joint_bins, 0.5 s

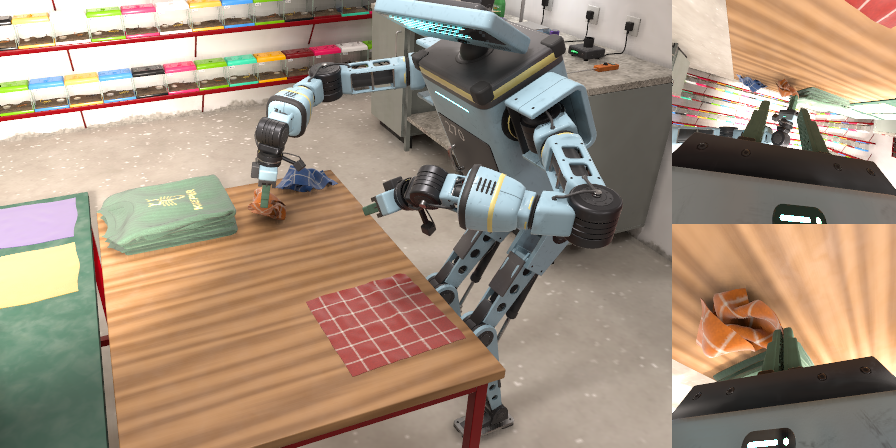R joints 111 23 -96 71 80 -77 67, 638 -160 870, 17 -4 -98, 29 96 1, 3. L joints 89 72 -66 120 115 -47 -41, 458 192 994, 21 -79 -58, 97 26 0, 40. Torso joints 417. Base. Camera 988 1351 1693, -30 -81 -50, -93 36 -2

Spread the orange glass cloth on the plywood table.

142 145 130 179 116 127 113 10 128 128 128 128 128 128 128 92 128 128 128 128
